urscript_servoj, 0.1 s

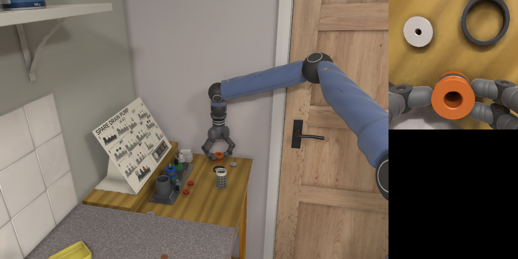R joints 12 109 -38 78 -68 23 66, 412 -1016 19, 1 0 -100, 99 16 1, 41, tips 0 -35 160, 15 29 160, -15 29 160. Torso joints 590. Base. Camera 701 365 795, -11 -91 -40, -99 14 -4
servoj([0.2158, 1.9096, -0.6712, 1.3675, -1.1896, 0.4033, 1.1439])
rq_move(186)
set_thumb([0.000, -0.035, 0.160])
set_index([0.015, 0.029, 0.160])
set_middle([-0.015, 0.029, 0.160])
set_torso([0.590])
set_base([0.000, 0.000, 0.0000])

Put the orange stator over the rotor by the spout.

servoj([0.2130, 1.9138, -0.6620, 1.3656, -1.1967, 0.4073, 1.1416])
rq_move(212)
set_thumb([0.000, -0.029, 0.158])
set_index([0.015, 0.024, 0.158])
set_middle([-0.015, 0.025, 0.159])
